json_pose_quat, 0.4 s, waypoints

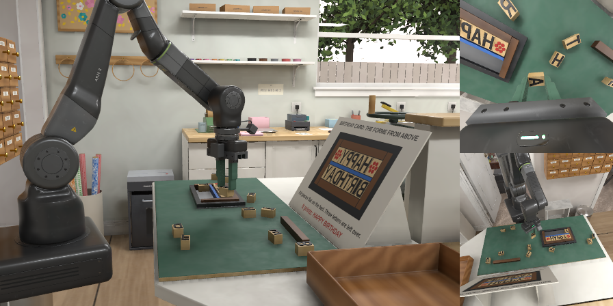R 492 -59 92, 0 -1 -100, 26 -96 1, 33. Camera -27 -1054 355, 46 87 -16, 88 -47 0
{"arm": {"position": [0.492, -0.059, 0.092], "rotation": [0.004, 0.991, 0.133, -0.002], "gripper": 0.033}}

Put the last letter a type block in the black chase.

{"arm": {"position": [0.513, 0.067, 0.091], "rotation": [-0.001, 0.913, 0.407, 0.002], "gripper": 0.025}}
